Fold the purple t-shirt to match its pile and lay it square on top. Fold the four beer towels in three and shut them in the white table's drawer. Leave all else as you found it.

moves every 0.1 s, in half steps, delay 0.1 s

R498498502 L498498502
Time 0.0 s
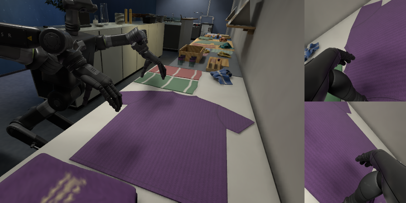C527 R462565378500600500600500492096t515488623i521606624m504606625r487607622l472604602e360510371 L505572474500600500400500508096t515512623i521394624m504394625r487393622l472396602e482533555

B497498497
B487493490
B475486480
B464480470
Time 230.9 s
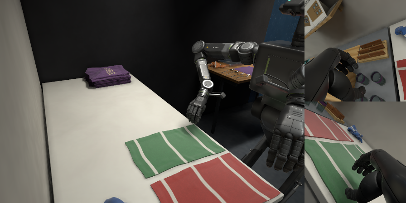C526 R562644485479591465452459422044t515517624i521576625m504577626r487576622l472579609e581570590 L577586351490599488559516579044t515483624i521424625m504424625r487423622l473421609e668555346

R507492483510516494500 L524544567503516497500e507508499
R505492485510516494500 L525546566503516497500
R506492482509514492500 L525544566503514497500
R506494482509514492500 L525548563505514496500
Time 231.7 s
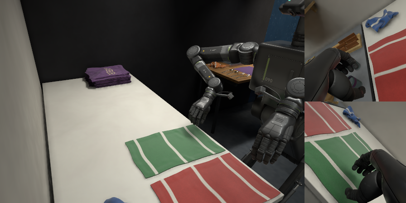C526 R565642479483597482432476431044t515517624i521576625m504577626r487576622l472579609e571576579 L587606378492599493575511565044t515483624i521424625m504424625r487423622l473421609e670562345

R507498481508516491500 L526554554502514496500
R506498479508516491500 L526556551503512497500e490520504
R506498479506516492500 L525558550503512497500
R506500479506516492500e472512450 L525560547503512497500
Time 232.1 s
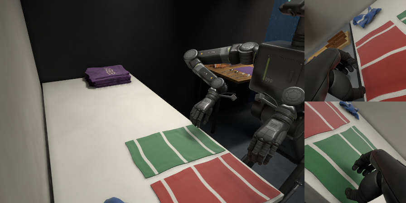C526 R566642475487599489423484438044t515517624i521576625m504577626r487576622l472579609e565581570 L592618389494600495581508558044t515483624i521424625m504424625r487423622l473421609e668567346

R506502479508516491500 L525564547505512496500
R506502479508514491500 L525566544502512496500
R507502478506514492500 L525566542502510496500
R506502482505514493500 L523560536503508497500
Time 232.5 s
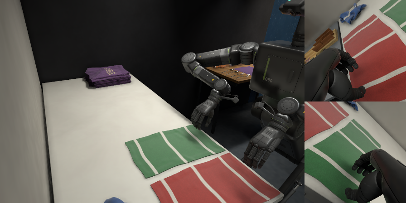C526 R568642471493600495416492446044t515517624i521576625m504577626r487576622l472579609e560583559 L598632399496600497586505551044t515483624i521424625m504424625r487423622l473421609e666575348

R505502485505512493500 L519550528503508497500
R504500489503508495500 L514538522
R502500490502506496500 L510528515500504497500
L507514508
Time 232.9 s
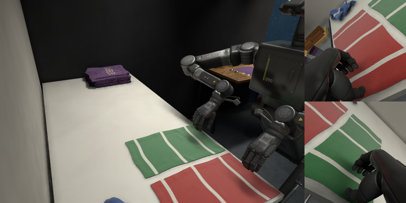C526 R569643468497600499412497453044t515517624i521576625m504577626r487576622l472579609e558586552 L601642405498600499588503547044t515483624i521424625m504424625r487423622l473421609e665582349

R502500499 L503502503500502500500
hold
hold
hold
R500518503 L494518502e490504504
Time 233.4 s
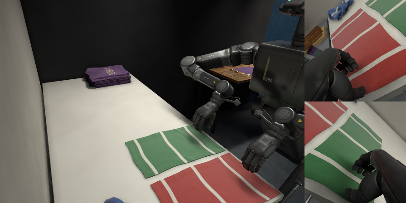C526 R569643467498600499411498454044t515517624i521576625m504577626r487576622l472579609e558586551 L602643406498600499589502546044t515483624i521424625m504424625r487423622l473421609e665583350

R500536503 L490538506e484514509
R498546504 L487548509
R498544504 L488544508
R501528504 L494530505
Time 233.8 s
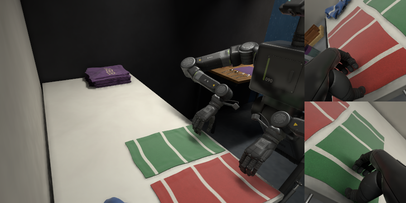C526 R569649468498600499411498454044t515517624i521576625m504577626r487576622l472579609e559589551 L600649407498600499589502546044t515483624i521424625m504424625r487423622l473421609e662585351

hold
hold
R500498500
L500498500500498500500
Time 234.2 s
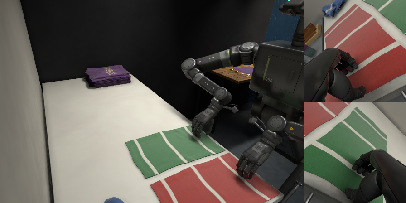C526 R569653468498600499411498454044t515517624i521576625m504577626r487576622l472579609e560591552 L599653407498600499589502546044t515483624i521424625m504424625r487423622l473421609e661588352

hold
hold
R500500500 L500500500
R501504502 L501502502
R501506502 L501504502
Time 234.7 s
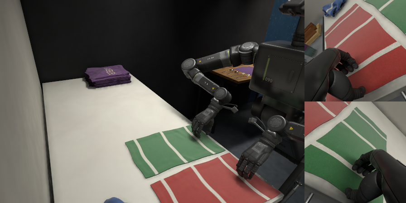C526 R568653468498600499411498454044t515517624i521576625m504577626r487576622l472579609e560591552 L599653407498600499588502547044t515483624i521424625m504424625r487423622l473421609e661588352

R500506500 L500506500
R500504500 L500506500
R502504499 L500506500
R502504499 L501506502
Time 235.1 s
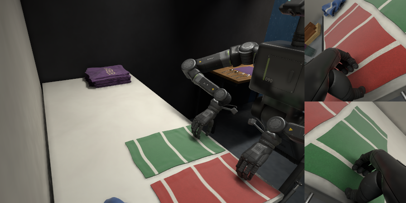C526 R568655468498600499411498454044t515517624i521576625m504577626r487576622l472579609e560591552 L599655407498600499588502547044t515483624i521424625m504424625r487423622l473421609e661589353

R500506500 L503506500
hold
R501504502m501500500
Lt500500501
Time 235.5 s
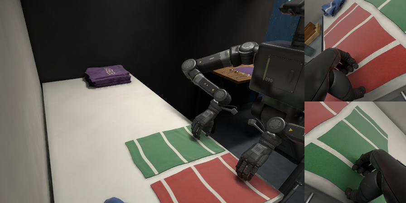C526 R568655468498600498411497454044t515518624i521576625m504577625r487576622l472579609e560592552 L599655407498600499588502547044t515483624i521423625m504424625r487423622l473421609e661589353

R500504500503500500500
Rt500500501m500499500 Li501501500
hold
Rt500502501i500498500m500497500r500497500l500496500 Lt500497500i500503500m500502500r500503500l500503500
Rt500505500i500495500m500495500r500494500l500494500 Lt500495500i500505500m500505500r500505500l500505500
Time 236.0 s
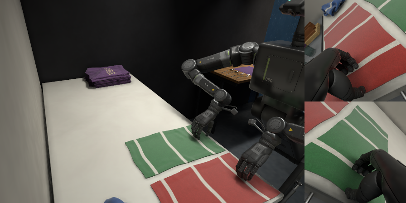C526 R568655468498600500411498454043t515518625i521576625m504576625r487576622l472579609e560592551 L599655407498600499588502547043t515482625i521424625m504424625r487423622l473421609e661589353

Rt500506500m500495500l500494500 Lr500505500l500505500
Rt500506500i500495500m500495500r500494500l500494500 Lt500495500i500505500m500505500r500505500l500505500
Rt500506500i500495500m500495500r500494500l501495500 Lt500495500i500505500m500505500r500505500l500505500
Rt500506500i500495500m500495500r500494500l501494500 Lt500495500r500505500l500505500
